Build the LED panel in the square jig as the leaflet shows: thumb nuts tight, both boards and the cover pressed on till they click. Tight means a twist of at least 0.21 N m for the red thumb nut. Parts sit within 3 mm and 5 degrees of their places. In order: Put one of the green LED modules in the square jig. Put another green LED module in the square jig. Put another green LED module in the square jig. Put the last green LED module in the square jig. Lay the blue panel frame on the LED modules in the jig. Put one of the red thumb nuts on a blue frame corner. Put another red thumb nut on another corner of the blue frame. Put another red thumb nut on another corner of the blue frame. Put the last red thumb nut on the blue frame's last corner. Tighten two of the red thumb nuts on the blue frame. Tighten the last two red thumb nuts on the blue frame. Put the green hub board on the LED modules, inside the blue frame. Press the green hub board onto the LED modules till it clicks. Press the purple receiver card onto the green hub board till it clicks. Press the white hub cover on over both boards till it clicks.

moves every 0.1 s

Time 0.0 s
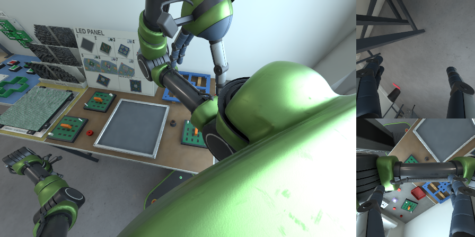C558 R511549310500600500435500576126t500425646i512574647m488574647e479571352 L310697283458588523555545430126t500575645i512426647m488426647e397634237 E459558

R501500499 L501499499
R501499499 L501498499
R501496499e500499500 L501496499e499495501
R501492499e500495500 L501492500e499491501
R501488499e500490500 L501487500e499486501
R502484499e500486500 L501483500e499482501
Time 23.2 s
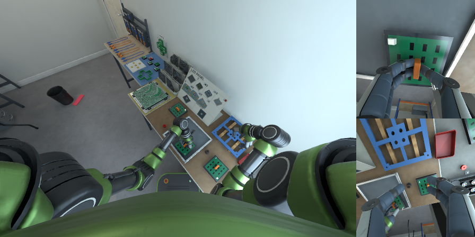C560 R588669308500600500547500412046t500468645i512531647m488531647e548657236 L513718316494600495569500428005t500513644i512491646m488491646e456656260 E500560

Lt500467478m500528484
Lt500467479
hold
L500499499501501500500
L501497496502502500500
L503495493503503500500
L505492488505504499500
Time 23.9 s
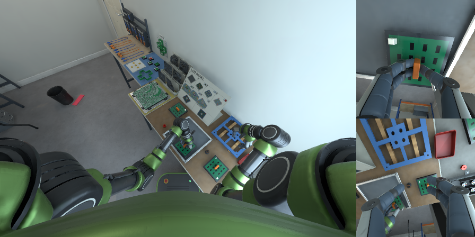C560 R588669308500600500547500412046t500468645i512531647m488531647e548657236 L513717315494600496568502427005t500513643i512491646m488491646e455656259 E500560

L507490485507505499500
L506490486507505499500
L505491490505504499500
hold
L501497497
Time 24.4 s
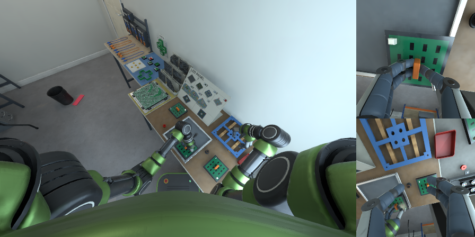C560 R588669308500600500547500412046t500468645i512531647m488531647e548657236 L516714311495600504563507423005t500513643i512491646m488491646e453657255 E500560

hold
hold
hold
hold
L497501498501501500500
L496503498
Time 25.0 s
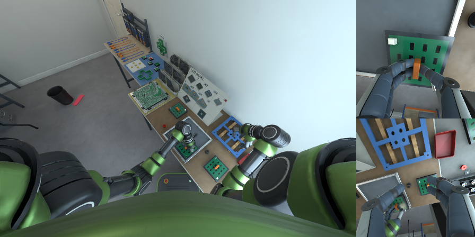C560 R588669308500600500547500412046t500468645i512531647m488531647e548657236 L516714311495600505563507423005t500513643i512491646m488491646e453657255 E500560

L496505498
L497505499500501500500t500468480i500527484
L499505500
L499505501
L500505501
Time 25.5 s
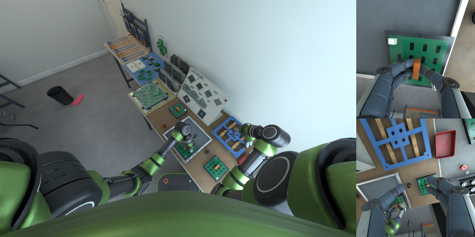C560 R588669308500600500547500412046t500468645i512531647m488531647e548657236 L515716311495600505562507422005t500513643i512491646m488491646e453657254 E500560

L499506500
L499506499
L499506499
L499505498
hold
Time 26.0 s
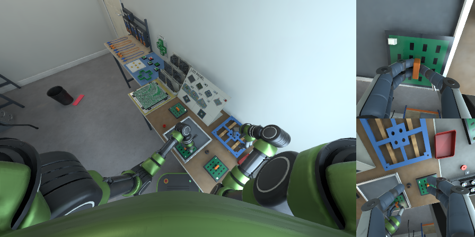C560 R588669308500600500547500412046t500468645i512531647m488531647e548657236 L515719311495600505562507422005t500513643i512491646m488491646e453657255 E500560

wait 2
Lt500480490i500518491m500518491
Lt500496499i500503499m500503499
Lt500501500i500499500m500499500
L499501499t500502500i500498500m500498500
L499501499t500503500i500497500m500497500
Lt500507500i500492499m500492499
Lt500519502i500482500m500482500
Lt500522502i500485500m500485500
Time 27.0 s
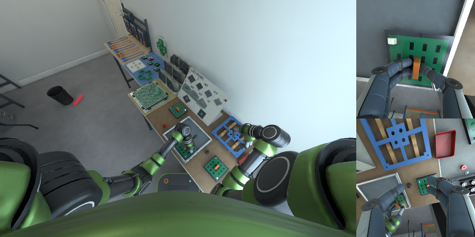C560 R588669308500600500547500412046t500468645i512531647m488531647e548657236 L515719311495600505562507422020t500519643i512482646m488482646e453657255 E500560

Lt500523502
Lt500519501
Lt500516501
L500501498
R502501499 L499498498t500508501
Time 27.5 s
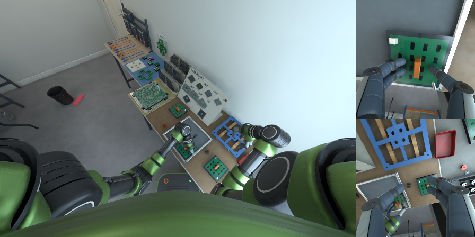C560 R588669308500600500547500412046t500468645i512531647m488531647e548657236 L515719311495600505562507422051t500539645i512471646m488471646e453657255 E500560

R507506499500502500500 L499491498t500505501
R516515499500505500500 L503480497t500501501
R530528498500509500500 L512465492t500492501
R542539498500512500500 L525460483500500499500t500487500
R551548498500515500500 L544469471499499498500t500488500
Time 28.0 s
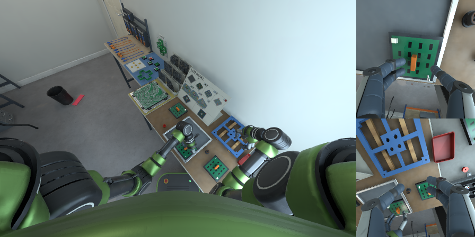C560 R596676308500600500540500408046t500468645i512531647m488531647e548657237 L518710309495600505562507422049t500538646i512471646m488471646e454657254 E500560

R554550498501516500500 L559483461498499498500
R550546498501515499500 L570495455497499498500
R541538498500512499500 L573502452497499498500
R530528498500509499500 L574505451497499497500
R520518498500506499500 L570506453
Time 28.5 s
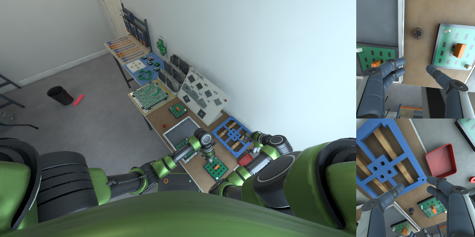C560 R614694307499600500522500402046t500468645i512531647m488531647e550658241 L545707292497600502563504422042t500530646i512471646m488471646e463655257 E500560

L562505458498499497500
R503503499 L551504465
L538503474499499497500
L525502482499500498500
L513501490
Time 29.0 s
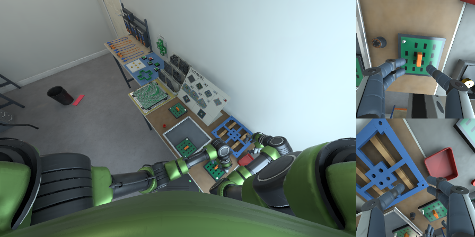C560 R617697307500600500519500402046t500468645i512531647m488531647e551658242 L564708279499600501564501423042t500530646i512471646m488471646e475652258 E500560

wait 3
L499499499
hold
hold
R498499498 L498499499
hold
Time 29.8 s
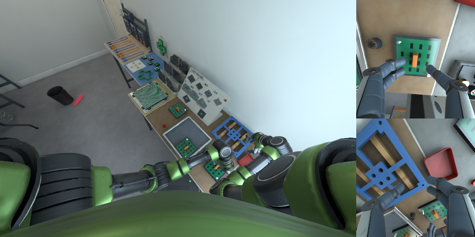C560 R617697307500600500519500402046t500468645i512531647m488531647e551658241 L567709278500600500564500423042t500530646i512471646m488471646e476652258 E500560

hold
hold
hold
L499506500t500494499i500504500m500505500
L498513500
L497522500t500494500i500504500
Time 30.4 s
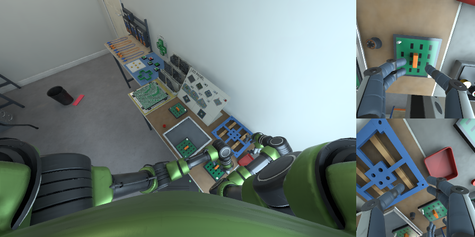C560 R617697307500600500519500402046t500468645i512531647m488531647e551658241 L566710278500600500564500423036t500527645i512474646m488474646e476652258 E500560

L497527500t500496500i500504500m500505500
L498527499t500496500i500504500m500505500
L499522499t500495500i500504500
L499514499t500495500i500504500m500505500
Lt500496500i500504500m500505500
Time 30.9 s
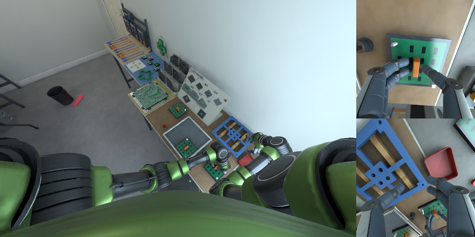C560 R617697307500600500519500402046t500468645i512531647m488531647e551658241 L566719278500600500564500423024t500521645i512478646m488480646e476651258 E500560

Lt500495500i500504500
Lt500495500i500504500m500505500
Li500504500m500505500
Lt500495500i500504500m500505500
Lt500501500i500504500m500505500
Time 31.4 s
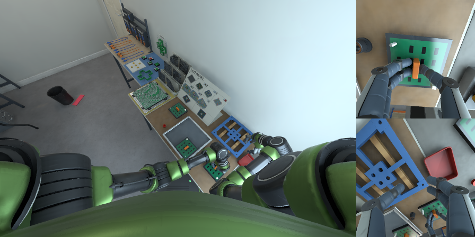C560 R617697307500600500519500402046t500468645i512531647m488531647e551658241 L566721278500600500564500423011t500514645i512484646m488487647e476651258 E500560

Lt500501500i500504500m500501500
Li500504501
Li500504501m500499500
Li500505500
Lt500493497i500506497m500506498
